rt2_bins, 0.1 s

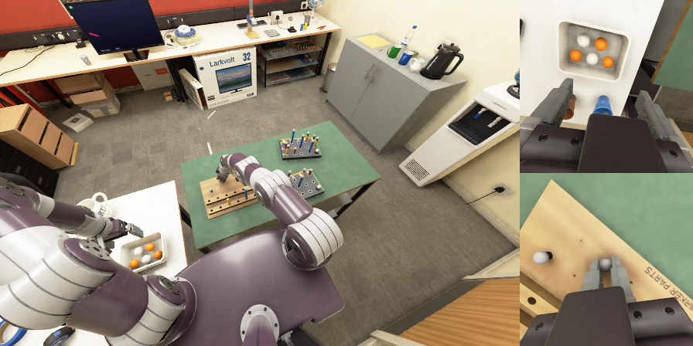R 612 -35 788, 21 23 -95, 75 -66 0, 17. L 361 384 990, 0 0 -100, 0 -100 0, 94. Base. Camera 9 -26 1704, 51 -21 -83, -38 -92 0

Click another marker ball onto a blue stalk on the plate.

0 128 128 128 128 128 128 255 128 128 128 128 128 128 0 128 128 128
